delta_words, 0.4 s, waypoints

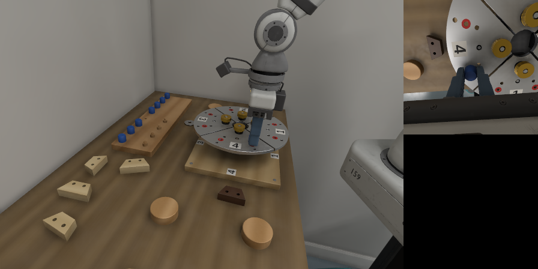R 135 271 460, 0 100 0, 24 0 97, 20. Base. Camera 388, 3 51 86, 100 -6 0

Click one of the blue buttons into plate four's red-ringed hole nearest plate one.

R down 6 close 20 B500500500
